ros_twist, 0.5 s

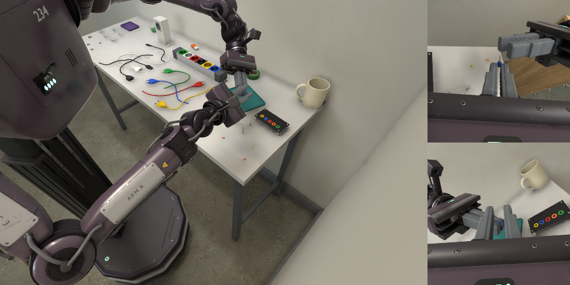R 527 182 1002, 56 82 -13, 61 -51 -61, 15. L 515 213 979, 20 -83 -52, -79 -46 42, 4. Camera 523 -361 1416, -12 63 -77, 99 13 -5

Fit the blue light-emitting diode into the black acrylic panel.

right_twist: {linear: {x: 0.000, y: 0.017, z: -0.014}, angular: {x: 0.00, y: 0.00, z: -0.01}}
right_gripper: {position: 0.015}
left_twist: {linear: {x: 0.000, y: 0.000, z: 0.000}, angular: {x: 0.00, y: 0.00, z: 0.00}}
left_gripper: {position: 0.004}
